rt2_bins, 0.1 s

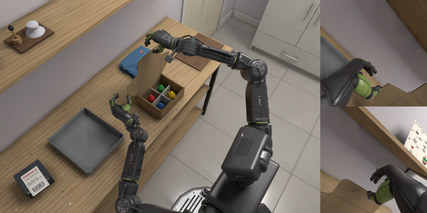R 665 -261 1155, 55 -2 -84, 84 -3 55, 30, tips 15 24 124, 24 69 125, 7 69 125, -10 40 66, -21 39 59. L 668 -44 992, 54 -84 -6, -84 -54 -4, 36, tips 15 -21 124, 24 -72 125, 6 -73 125, -10 -40 66, -21 -39 60. Base. Camera 83 477 2015, 33 -47 -82, -80 -61 3

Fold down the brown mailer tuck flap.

0 128 128 128 128 128 128 177 128 128 128 128 128 128 128 128 128 128 128 128 128 128 128 129 127 128 126 128 127 158 128 128 128 128 128 128 128 128 128 128 128 128 128 128 128 128 128 128
